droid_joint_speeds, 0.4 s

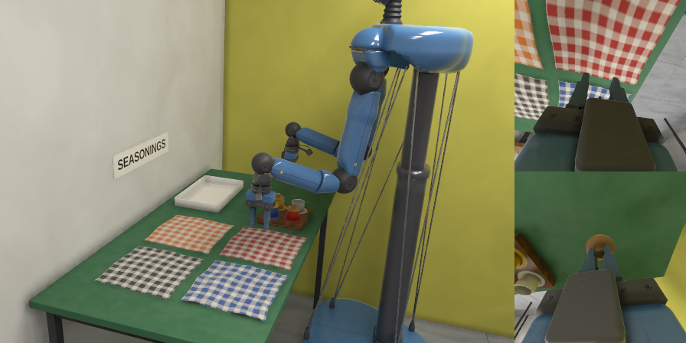R joints 2 -3 109 0 -106 -2, 416 -226 895, 0 -1 -100, 1 -100 1, 16. L joints 34 1 109 0 -111 -124, 376 417 922, 1 0 -100, -100 0 -1, 40. Torso joints 764. Base. Camera -34 1864 1614, 27 -91 -31, -95 -29 4

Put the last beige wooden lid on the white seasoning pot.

[-0.54, -0.17, 0.27, 0.00, -0.11, 0.53, 0.90, 0.00, 0.00, 0.00, 0.00, 0.00, 0.00, 0.57, 0.000, 0.000, 0.000, 0.000]
